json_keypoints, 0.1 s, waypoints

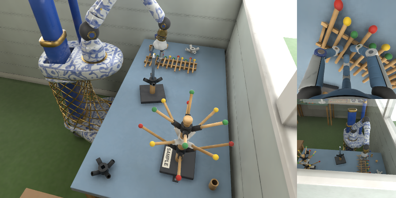R 454 98 30, -12 3 -99, 98 -17 -13, 21, tips 0 -19 146, 16 9 146, -16 9 146. Base. Camera 469 -1070 819, -4 70 -71, 100 7 1
{"arm": {"points": [469.2, 94.4, 149.3, 434.4, 101.9, 32.9, 474.4, 95.0, 27.7], "thumb": [0.0, -18.6, 146.5], "index": [16.2, 9.4, 146.2], "middle": [-15.7, 9.0, 146.4]}, "base": [0.0, 0.0, 0.000]}

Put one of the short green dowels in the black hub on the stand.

{"arm": {"points": [467.7, 94.6, 141.9, 432.6, 101.7, 25.5, 473.1, 94.8, 20.2], "thumb": [0.0, -19.0, 146.1], "index": [16.5, 9.7, 146.3], "middle": [-16.5, 9.7, 146.5]}, "base": [-0.1, 0.1, 0.000]}
